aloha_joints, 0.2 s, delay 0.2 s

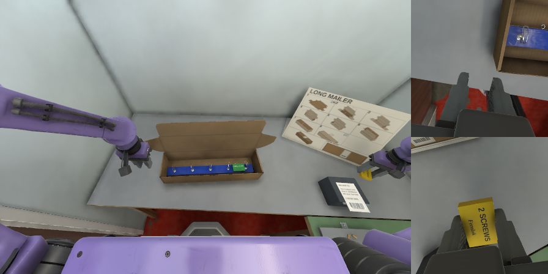R joints 112 78 33 47 -38 -81 16, 378 -748 81, 0 0 -100, -53 -85 1, 38. L joints 164 12 4 134 -14 -38 28, 371 243 182, 0 0 -100, -3 -100 0, 28. Torso joints 778. Base. Head 0 53. Camera 124 -1 686, 61 0 -80, 0 -100 0
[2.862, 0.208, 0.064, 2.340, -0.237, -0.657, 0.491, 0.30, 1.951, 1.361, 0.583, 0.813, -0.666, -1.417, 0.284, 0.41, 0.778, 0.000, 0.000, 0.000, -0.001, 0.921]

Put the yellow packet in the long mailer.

[2.863, 0.207, 0.064, 2.342, -0.238, -0.655, 0.491, 0.30, 2.302, 1.565, 0.668, 1.162, -0.984, -1.703, 0.363, 0.30, 0.778, 0.000, 0.000, 0.000, -0.002, 0.921]
